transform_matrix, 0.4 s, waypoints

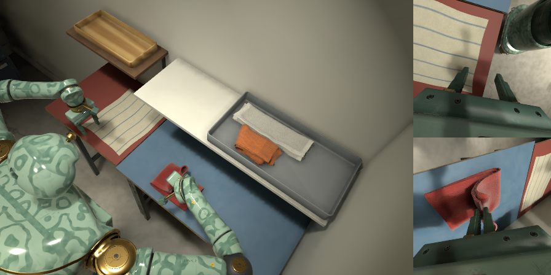R 449 -139 863, 28 46 -84, -4 88 47, 7. L 409 306 881, -2 -15 -99, -100 2 1, 60. Base. Camera 96 -479 1960, 45 29 -84, 60 -80 5
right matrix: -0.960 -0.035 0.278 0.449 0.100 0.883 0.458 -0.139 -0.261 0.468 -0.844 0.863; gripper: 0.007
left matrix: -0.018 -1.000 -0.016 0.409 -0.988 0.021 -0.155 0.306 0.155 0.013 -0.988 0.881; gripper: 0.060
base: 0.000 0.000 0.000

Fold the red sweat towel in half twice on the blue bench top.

right matrix: -0.958 -0.031 0.285 0.442 0.145 0.806 0.575 -0.177 -0.248 0.592 -0.767 0.834; gripper: 0.000
left matrix: -0.018 -1.000 -0.016 0.409 -0.988 0.021 -0.154 0.306 0.154 0.013 -0.988 0.881
